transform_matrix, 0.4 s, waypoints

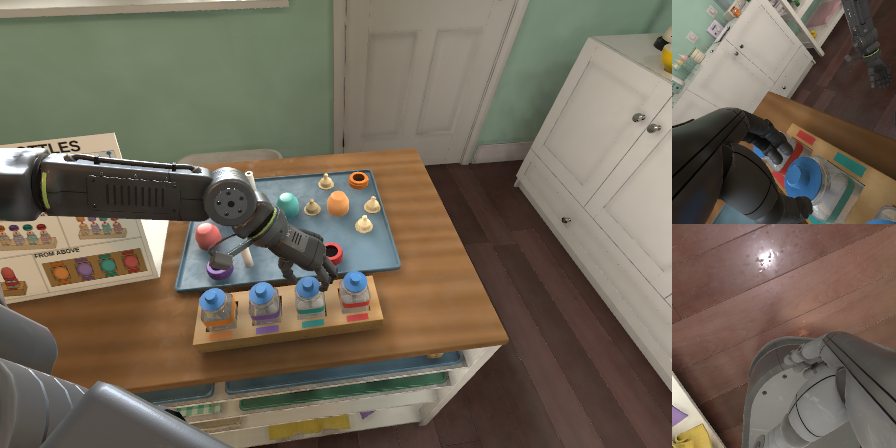R 181 -242 402, 47 68 -56, -40 -40 -83, 81, tips 13 -10 103, 18 89 104, 3 90 105, -11 90 102, -24 88 86. L 389 190 882, 5 -2 -100, -17 98 -3, 41, tips 13 -13 104, 20 -66 105, 5 -66 106, -8 -34 55, -18 -33 50. Base. Head 22 48. Camera 125 30 1366, 62 25 -74, 38 -93 0
right matrix: 0.787 -0.399 0.470 0.181 -0.611 -0.398 0.685 -0.242 -0.087 -0.826 -0.557 0.402; gripper: 0.081; thumb: 0.013 -0.010 0.103; index: 0.018 0.089 0.104; middle: 0.003 0.090 0.105; ring: -0.011 0.090 0.102; little: -0.024 0.088 0.086
left matrix: -0.984 -0.172 0.047 0.389 -0.174 0.985 -0.022 0.190 -0.042 -0.030 -0.999 0.882; gripper: 0.041; thumb: 0.013 -0.013 0.104; index: 0.020 -0.066 0.105; middle: 0.005 -0.066 0.106; ring: -0.008 -0.034 0.055; little: -0.018 -0.033 0.050
base: 0.000 0.000 0.000
head: 0.386 0.838

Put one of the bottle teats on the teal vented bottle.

right matrix: 0.787 -0.399 0.470 0.181 -0.611 -0.398 0.685 -0.241 -0.086 -0.826 -0.557 0.402
left matrix: -0.958 -0.284 0.034 0.468 -0.284 0.959 -0.011 0.182 -0.030 -0.021 -0.999 0.913; ring: -0.008 -0.034 0.056; little: -0.017 -0.033 0.049
head: 0.388 0.838
